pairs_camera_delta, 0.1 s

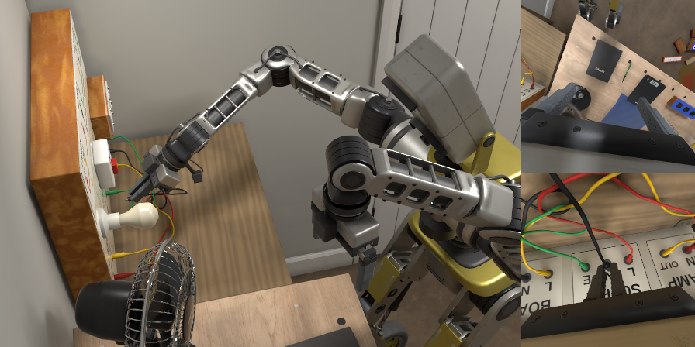R -304 51 1717, -70 65 31, 33 67 -66, 10. L 127 132 1118, 2 70 72, 50 61 -61, 110. Base. Camera 1367, -2 -70 -72

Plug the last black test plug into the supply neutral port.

R: position x=-8 y=+1 z=-1 rotation rx=+0.1 ry=+3.6 rz=+3.7 grip=-10 | L: position x=+0 y=+0 z=+0
